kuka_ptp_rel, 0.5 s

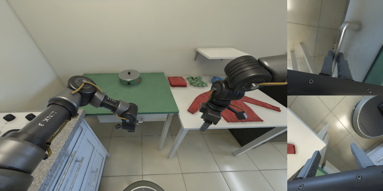R joints 126 46 -123 134 -70 14 113, 399 -307 967, 0 0 -100, -87 49 0, 70. L joints 88 2 -126 101 -60 -42 100, 544 70 756, 56 1 -83, 83 1 56, 12. Torso joints 685. Base. Head -1 41. Camera 133 -2 1389, 75 -2 -66, -2 -100 0

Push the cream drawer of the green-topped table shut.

R: PTP_REL {A1 -0.14, A2 -0.09, A3 -0.05, A4 -0.32, A5 0.02, A6 0.03, A7 -0.24}
L: PTP_REL {A1 -0.04, A2 0.47, A3 0.05, A4 -1.48, A5 1.45, A6 0.77, A7 -2.32}
L: GRIP(8.9)
